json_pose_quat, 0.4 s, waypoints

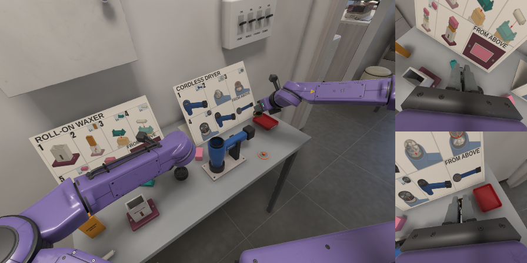R 688 -119 154, 68 17 -71, 24 -97 0, 11. L 478 358 151, 46 54 -71, 76 -65 0, 11. Base. Camera 58 213 640, 74 -5 -67, -15 -99 -8
{"right": {"position": [0.688, -0.119, 0.154], "rotation": [0.048, -0.918, -0.113, -0.378], "gripper": 0.011}, "left": {"position": [0.478, 0.358, 0.151], "rotation": [0.163, -0.838, -0.388, -0.347], "gripper": 0.011}, "base": [0.000, 0.000, 0.000]}

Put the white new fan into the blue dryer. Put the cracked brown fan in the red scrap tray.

{"right": {"position": [0.747, -0.201, 0.095], "rotation": [0.017, -0.924, -0.040, -0.381], "gripper": 0.000}, "left": {"position": [0.493, 0.267, 0.181], "rotation": [0.089, -0.899, -0.215, -0.371], "gripper": 0.000}}
